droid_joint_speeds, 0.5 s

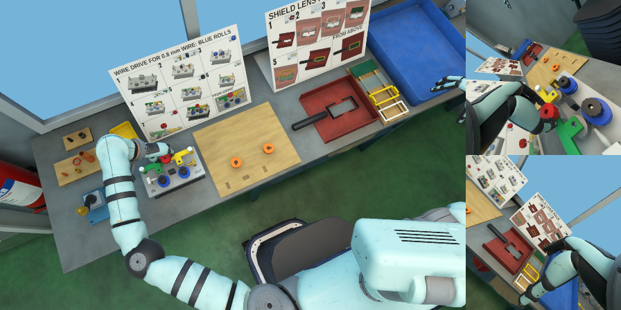R joints -18 97 78 118 147 -123 76, 321 -392 347, 0 0 -100, 100 0 0, 81, tips 13 -10 103, 18 89 104, 3 89 105. L joints 76 64 -55 58 155 -107 -46, 573 329 113, 0 -1 -100, -1 100 -1, 15, tips 13 -20 104, 12 -59 105, 6 -38 53. Torso joints 231. Base. Camera 243 240 966, 28 -13 -95, -42 -91 0

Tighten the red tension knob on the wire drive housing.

[0.00, 0.00, 0.00, 0.00, 0.00, 0.00, 0.00, 0.00, 0.000, 0.000, 0.000, 0.000, 0.000, 0.000, 0.000, 0.000, 0.000, -0.11, -0.02, 0.22, 0.04, -0.13, -0.02, 0.12, 0.75, 0.000, 0.033, 0.007, -0.005, -0.036, 0.008, 0.000, 0.000, 0.000, 0.001, 0.000, 0.000, 0.000]
